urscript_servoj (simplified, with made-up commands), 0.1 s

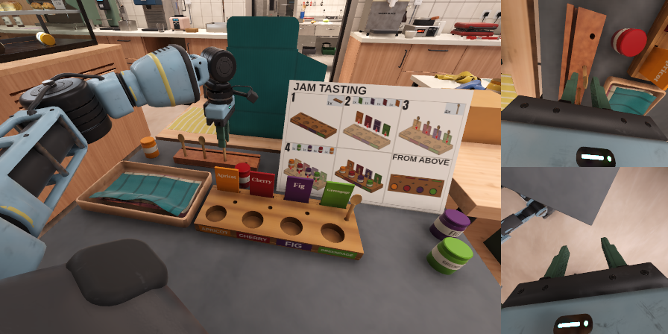R joints -9 104 68 133 113 -99 -9, 358 -330 164, 1 0 -100, 91 -41 1, 60. L joints 133 59 -91 76 93 -98 -44, 576 463 100, -1 0 -100, -88 -48 1, 25. Torso joints 286. Base. Head 40 38. Camera 216 56 419, 60 51 -62, 64 -77 0
right: servoj([-0.1609, 1.8192, 1.1816, 2.3188, 1.9697, -1.7236, -0.1535])
right: rq_move(116)
left: servoj([2.3221, 1.0317, -1.5903, 1.3240, 1.6212, -1.7049, -0.7755])
left: rq_move(198)
set_torso([0.286])
set_base([0.000, 0.000, 0.0000])
set_head([0.6991, 0.6630])

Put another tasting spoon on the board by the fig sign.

left: servoj([2.2921, 1.0387, -1.5898, 1.3347, 1.6126, -1.6753, -0.7737])
set_base([0.000, 0.000, -0.0001])
